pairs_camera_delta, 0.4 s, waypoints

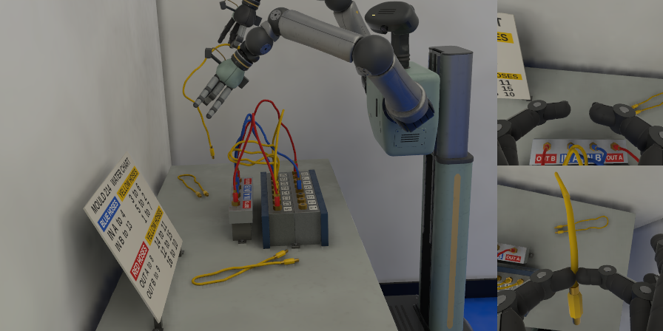R -60 -407 2042, -42 86 28, -23 -40 89, 0, tips 0 -13 129, 23 78 145, 0 3 131, -23 77 146. L -126 -183 1702, -67 67 32, 4 -40 92, 17, tips 0 18 129, 23 -103 129, 0 -17 131, -23 -102 129. Base. Camera 726, -5 -95 -30

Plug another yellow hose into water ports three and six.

R: position x=+12 y=-9 z=-30 rotation rx=-3.2 ry=+4.5 rz=+1.6 grip=+1 thumb thumb_x=+0 thumb_y=+18 thumb_z=-13 index index_x=+0 index_y=+0 index_z=+0 middle middle_x=+0 middle_y=-27 middle_z=-23 ring ring_x=+0 ring_y=-1 ring_z=+0 | L: position x=+0 y=-9 z=+29 rotation rx=-0.2 ry=+0.1 rz=+0.5 grip=+1 thumb thumb_x=+0 thumb_y=+0 thumb_z=+0 index index_x=+0 index_y=+1 index_z=+0 middle middle_x=+0 middle_y=+1 middle_z=-1 ring ring_x=+0 ring_y=+0 ring_z=+0 | base forward=+0 left=+0 turn_left=+0.0
